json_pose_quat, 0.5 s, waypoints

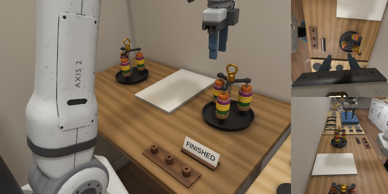R 543 106 1152, 1 0 -100, 94 34 1, 52. Base. Camera 72 -319 1393, 39 76 -52, 85 -52 -11
{"arm": {"position": [0.543, 0.106, 1.152], "rotation": [0.005, 0.573, 0.820, 0.001], "gripper": 0.052}, "base": [0.000, 0.000, 0.000]}

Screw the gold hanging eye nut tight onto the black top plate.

{"arm": {"position": [0.536, 0.104, 1.152], "rotation": [0.003, 0.573, 0.820, -0.001]}}
